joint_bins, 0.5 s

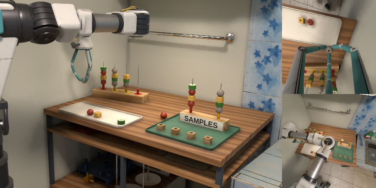R joints 54 89 -50 113 90 -91 23, 441 -542 144, 0 0 -100, 100 1 0, 23, tips 0 -17 198, 16 9 199, -17 10 199. Torso joints 328. Base. Camera -1031 156 501, 79 -56 -26, -57 -82 2

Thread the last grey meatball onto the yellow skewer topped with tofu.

142 116 146 62 119 96 70 12 128 127 128 130 129 128 126 129 129 128 128 128 128
